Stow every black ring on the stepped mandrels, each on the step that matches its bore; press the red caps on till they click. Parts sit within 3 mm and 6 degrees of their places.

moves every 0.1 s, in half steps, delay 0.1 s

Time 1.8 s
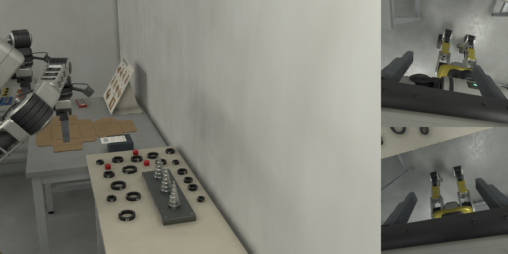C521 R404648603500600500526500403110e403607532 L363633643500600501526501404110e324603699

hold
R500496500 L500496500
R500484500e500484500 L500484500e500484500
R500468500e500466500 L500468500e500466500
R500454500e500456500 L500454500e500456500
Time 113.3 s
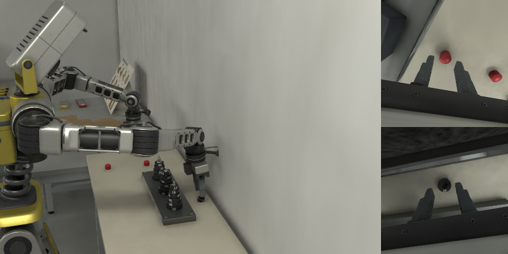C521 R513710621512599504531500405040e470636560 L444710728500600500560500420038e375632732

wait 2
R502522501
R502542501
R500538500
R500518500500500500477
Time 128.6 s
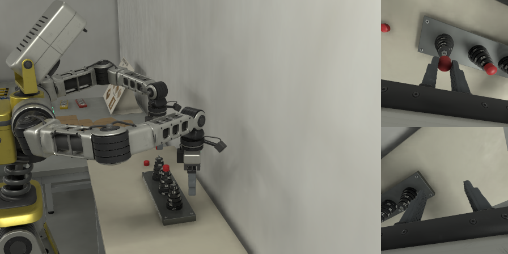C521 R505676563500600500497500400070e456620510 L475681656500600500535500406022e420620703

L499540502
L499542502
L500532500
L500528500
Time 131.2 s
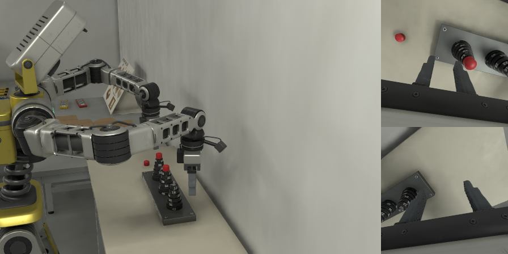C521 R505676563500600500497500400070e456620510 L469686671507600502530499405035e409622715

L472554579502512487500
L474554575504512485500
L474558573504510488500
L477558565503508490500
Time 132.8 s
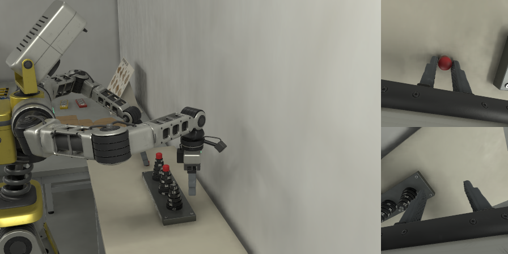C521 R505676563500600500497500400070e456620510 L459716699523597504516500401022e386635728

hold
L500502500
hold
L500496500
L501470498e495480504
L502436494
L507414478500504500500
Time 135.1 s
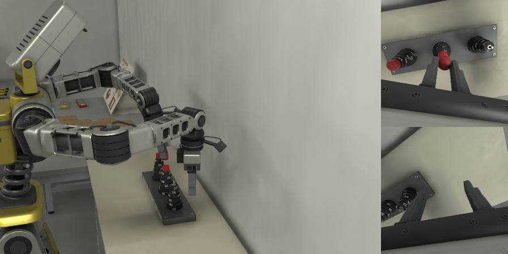C521 R505676563500600500497500400070e456620510 L482678625523597497487500401022e429619686

L531512401498508499500
L526522422500506497500
L518526446500506497500
L509518474
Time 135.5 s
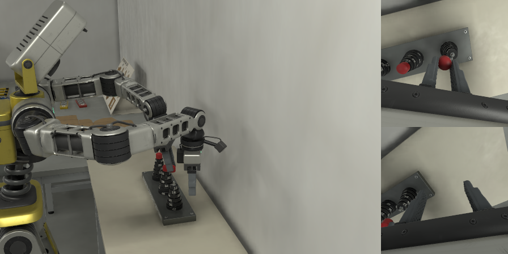C521 R505676563500600500497500400070e456620510 L489681604523597495481500402022e434622666

L505506494500500500500
L502500501
hold
L500502500
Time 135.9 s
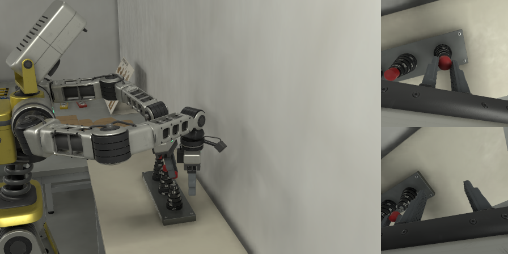C521 R505676563500600500497500400070e456620510 L490683601523597495479500402022e435624662

L500508500
L498518499
L498524499
L500528500
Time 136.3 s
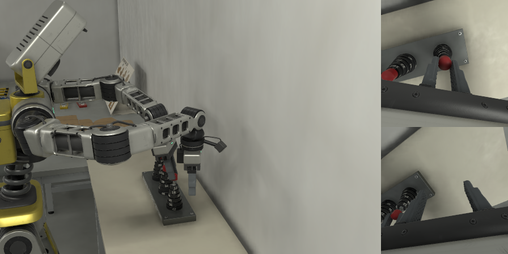C521 R505676563500600500497500400070e456620510 L490686601524597495479500402022e435625662

L500530500
L500528500
L500520500
L500516500
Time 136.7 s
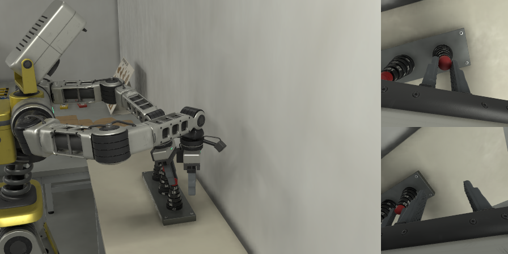C521 R505676563500600500497500400070e456620510 L490689601524597495479500402022e435627662

L500506500
L500498500
L500494500
hold
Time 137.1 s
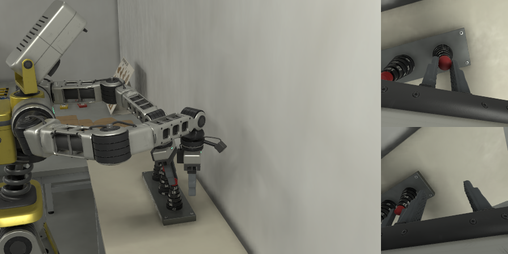C521 R505677563500600500497500400070e456620510 L490689601524597495479500402022e435627662

hold
L500494500500500500510
hold
hold
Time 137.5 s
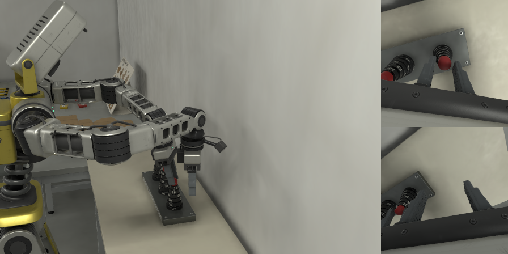C521 R505676563500600500497500400070e456620510 L490689601524597495479500402032e435627662

hold
L494490501500500500513
L486470502
L466454502500500500512
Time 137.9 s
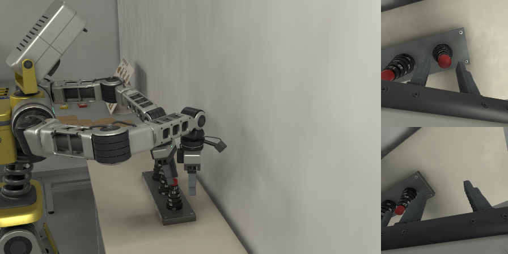C521 R505676563500600500497500400070e456620510 L489687601524597495479500402045e435626662

L439450505
L418454506500500500512e491456543
L411460506e487454540
L416472505e489468532
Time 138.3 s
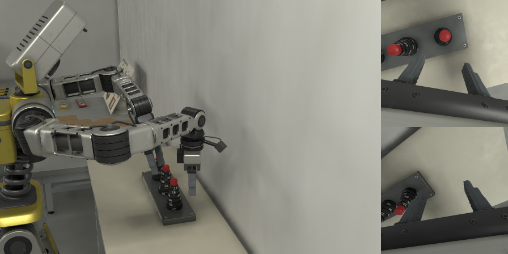C521 R505676563500600500497500400070e456620510 L475677602524597495479500402069e433619669

L432486504
L458494503
L482498501
hold
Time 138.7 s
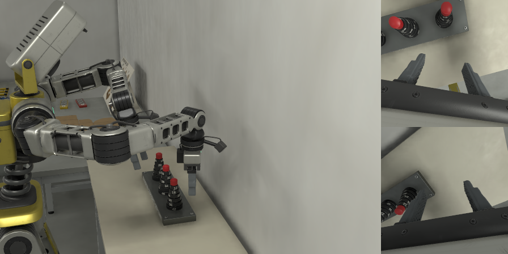C521 R505676563500600500497500400070e456620510 L463673602524597495479500402069e431614675

hold
hold
hold
hold
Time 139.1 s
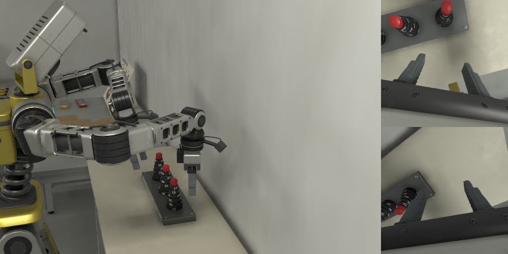C521 R505676563500600500497500400070e456620510 L463674602524597495479500402069e431614675

hold
hold
hold
hold
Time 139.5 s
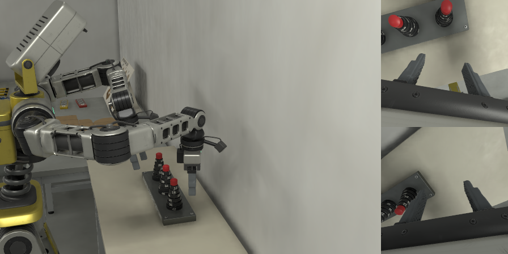C521 R505676563500600500497500400070e456620510 L463674602524597495479500402069e431614675

hold
hold
hold
hold
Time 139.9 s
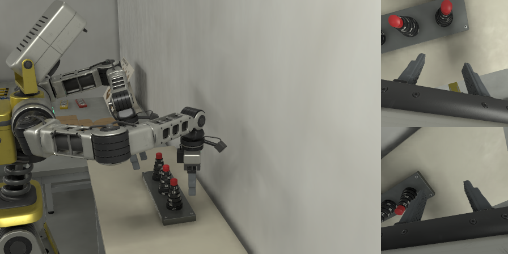C521 R505676563500600500497500400070e456620510 L463674602524597495479500402069e431614675

done
